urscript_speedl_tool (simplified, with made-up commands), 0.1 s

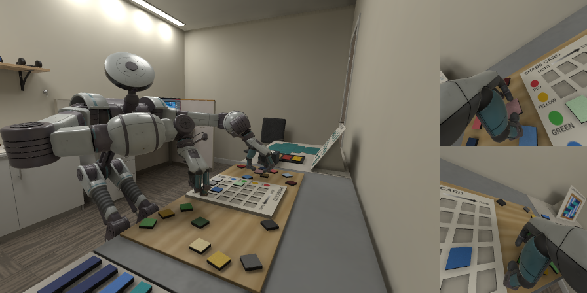R -73 317 730, -1 100 2, 48 3 -88, 26, tips 25 26 133, 25 91 135, 8 54 93. L 201 317 1000, 0 100 0, -92 0 38, 19, tips 25 -30 134, 26 -84 136, 9 -55 79. Base. Camera 368, 1 19 98, 100 -3 0

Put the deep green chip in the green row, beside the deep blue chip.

right: speedl(in_tool([-0.126, 0.065, 0.051, -0.12, -0.01, 0.50]), a=5)
right: rq_move(200)
right: set_thumb([0.000, 0.000, 0.000])
right: set_index([0.000, 0.000, 0.000])
right: set_middle([0.000, 0.000, 0.000])
left: speedl(in_tool([0.218, -0.082, 0.001, 0.01, 0.01, 0.08]), a=5)
left: rq_move(247)
left: set_thumb([0.000, 0.000, 0.000])
left: set_index([0.000, 0.000, 0.000])
left: set_middle([0.000, 0.000, 0.000])
set_base([0.000, 0.000, 0.00])
